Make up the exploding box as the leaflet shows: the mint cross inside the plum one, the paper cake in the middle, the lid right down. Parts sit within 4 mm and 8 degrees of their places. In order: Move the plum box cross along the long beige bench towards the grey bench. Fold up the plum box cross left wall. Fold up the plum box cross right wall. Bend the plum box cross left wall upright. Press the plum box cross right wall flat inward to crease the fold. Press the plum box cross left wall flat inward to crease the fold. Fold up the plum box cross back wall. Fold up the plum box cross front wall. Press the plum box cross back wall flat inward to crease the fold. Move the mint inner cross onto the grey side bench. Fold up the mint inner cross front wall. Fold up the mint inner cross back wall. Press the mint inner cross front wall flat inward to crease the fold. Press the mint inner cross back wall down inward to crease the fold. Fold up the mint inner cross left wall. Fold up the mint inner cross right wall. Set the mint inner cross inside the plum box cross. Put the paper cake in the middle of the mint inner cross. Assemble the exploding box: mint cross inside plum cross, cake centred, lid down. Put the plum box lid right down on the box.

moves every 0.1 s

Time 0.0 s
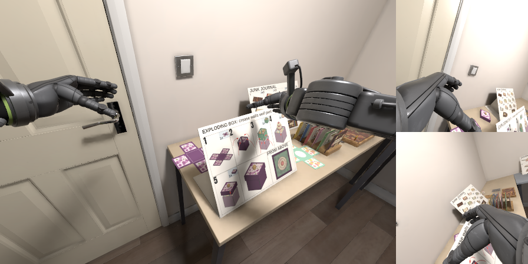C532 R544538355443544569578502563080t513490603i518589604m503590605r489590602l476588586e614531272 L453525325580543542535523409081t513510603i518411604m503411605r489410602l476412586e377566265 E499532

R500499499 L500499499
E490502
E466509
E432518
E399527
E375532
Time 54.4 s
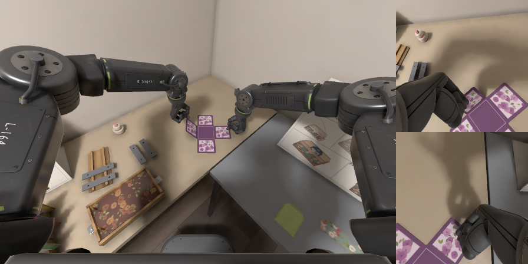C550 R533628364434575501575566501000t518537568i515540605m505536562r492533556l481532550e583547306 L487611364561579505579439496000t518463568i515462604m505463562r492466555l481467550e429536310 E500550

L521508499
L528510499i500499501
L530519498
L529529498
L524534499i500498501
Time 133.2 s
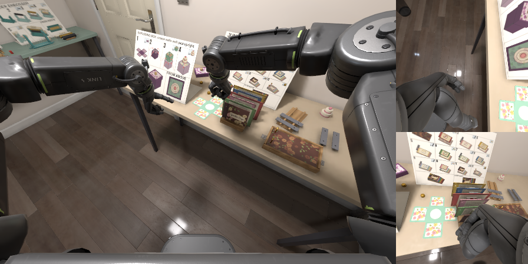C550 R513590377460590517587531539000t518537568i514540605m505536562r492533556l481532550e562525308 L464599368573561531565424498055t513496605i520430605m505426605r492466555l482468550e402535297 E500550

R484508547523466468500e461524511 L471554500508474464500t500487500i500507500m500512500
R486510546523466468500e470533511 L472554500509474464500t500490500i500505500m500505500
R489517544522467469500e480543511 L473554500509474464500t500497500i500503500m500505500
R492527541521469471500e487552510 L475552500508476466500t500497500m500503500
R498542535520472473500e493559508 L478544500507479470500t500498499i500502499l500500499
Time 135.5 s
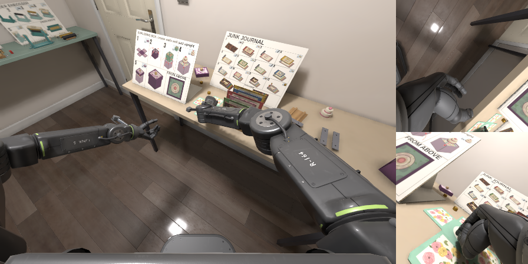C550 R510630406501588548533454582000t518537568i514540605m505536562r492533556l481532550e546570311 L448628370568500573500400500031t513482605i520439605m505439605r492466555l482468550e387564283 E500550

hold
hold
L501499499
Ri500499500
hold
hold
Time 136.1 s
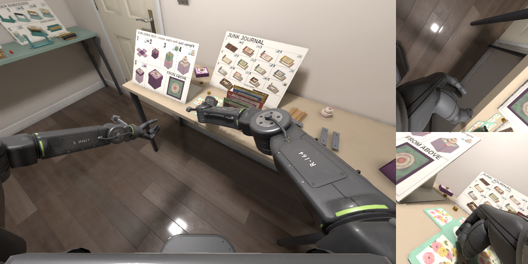C550 R510630406501588548534454582000t518537568i514540605m505536562r492533556l481532550e545570311 L448627370568500573500400500031t513482605i520439605m505439605r492466555l482468550e387564283 E500550

R502502499
R502503499
hold
R501504499
hold
hold
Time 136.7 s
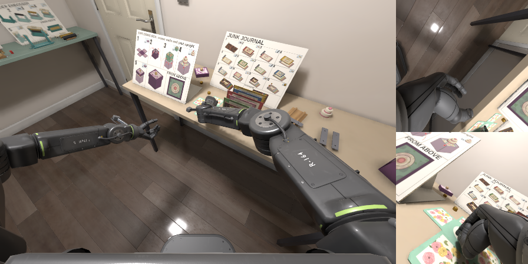C550 R510630406501587548534454582000t518537568i514541605m505536562r492533556l481532550e545571311 L448627371568500573500400500031t513482605i520439605m505439605r492466555l482468550e387564284 E500550

hold
R498504495
R495504490
R491504486
R489503484
R487502482i501492498
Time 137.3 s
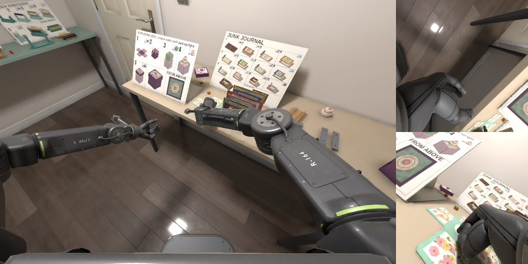C550 R508630403501587549534454582000t518537568i513547606m505536562r492533556l481532550e546570311 L448627370568501573500400500031t513482605i520439605m505439605r492466555l482468550e387564283 E500550

R487502482i502490497
R487502482i502490497
R487502482
R487503482e497498500
R487503482i501492497
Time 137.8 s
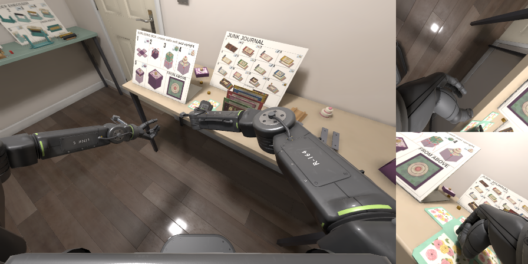C550 R503630397501587549534454582000t518537568i515543605m505536562r492533556l481532550e547569312 L448627370568500573500400500031t513482605i520439605m505439605r492466555l482468550e387564283 E500550

R487503482
R487503482
R487503482
R489503484
R492503488
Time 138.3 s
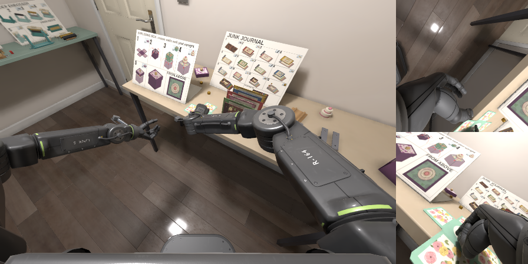C550 R499630391501587549534454582000t518537567i515540604m505536562r492533556l481532550e547569312 L448627370568500573500400500031t513482605i520439605m505439605r492466555l482468550e387564284 E500550

R495503492
Ri500495498
hold
hold
R500500498
R500497498i500496498
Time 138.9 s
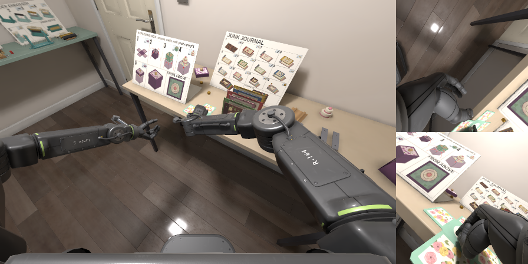C550 R497630389501587548534454582000t518537567i514540604m505536562r491533556l481532550e547569312 L448627370568500573500400500031t513482605i520439605m505439605r492466555l482468550e387564284 E500550

R500493498
R500487499i501496498
R500479499i501496498e503486503
R501470498i500501500e506480504
R502461493497504504500e509473505
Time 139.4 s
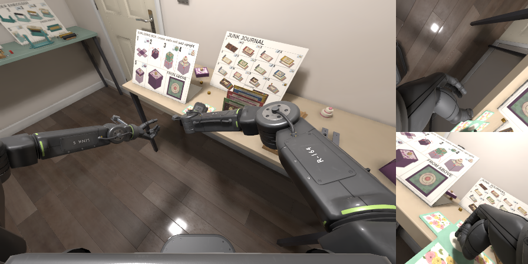C550 R497625389501588548534455583000t518536568i515536603m505536562r492533556l481532550e548565312 L448627370568500573500400500031t513482605i520439605m505439605r492466555l482468550e387564283 E500550

R504454487494508507500e515471504 L504499498e502498503
R505444480490513512500e518466503 L515501496500500499500e513480520
R509437475487516514500e520454502 L526502494e529461538
R518435472484520518500e521441499 L536503493
R531440470481523520500e526433494 L540503493500499501500e547460544
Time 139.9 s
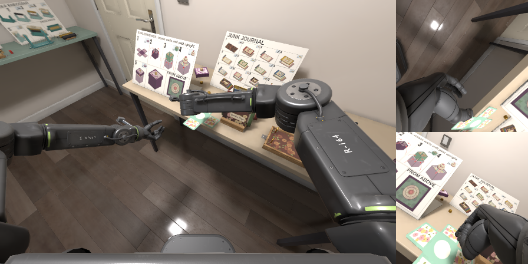C550 R500605382494593537552471580000t518536568i515537603m505536562r492533556l481532550e556550314 L455628369568499573498400500031t513482605i520439605m505439605r492466555l482468550e393555291 E500550

R546451471479527524500e536436488 L543504492e545475536
R558462472477529526500e546444482 L547505491e542488530
R568473474476530527500e552453477 L549506491500499502500e538497524
R574480476475531527500e554461473 L549507491500499501500e535503520
R577484476475531527500e554468470 L544506491e529507516
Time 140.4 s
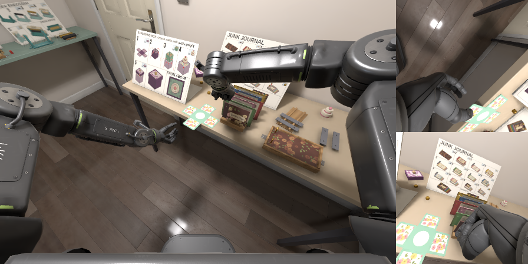C550 R520590371473595516581514557000t518536568i515537603m505536562r492533556l481532550e573528307 L472630366568500574500400500031t513482605i520439605m505439605r492466555l482468550e408549303 E500550

R577485477476530527500e554479469 L536505492500499500500e522508511
R573487477477529526500e553491469 L523503494e514507507
R568488479479527524500e547497471 L512501496e507505503
R556491482483522520500e536501477
R542492487487517515500
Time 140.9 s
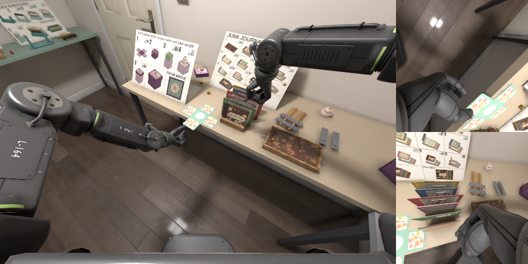C550 R546585363446584505583553516000t518536568i515537603m505536562r492533556l481532550e592522295 L481632365567500574500400500031t513482605i520439605m505439605r492466555l482468550e414551306 E500550

R526496491492510509500
hold
hold
hold
hold
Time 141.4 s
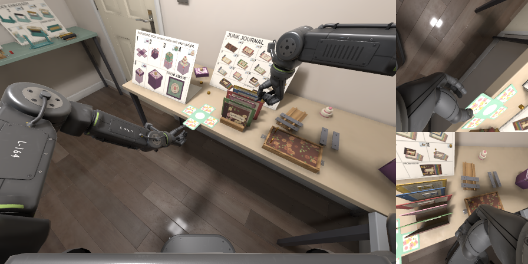C550 R553584361440580504580560504000t518536568i515537603m505536562r492533556l481532550e597523292 L481632365567500574500400500031t513482605i520439605m505439605r492466555l482468550e414551306 E500550

hold
hold
R499499499 L499500499
R497499499 L498500500
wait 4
L504500504t500498500i500501500m500502500e503504501
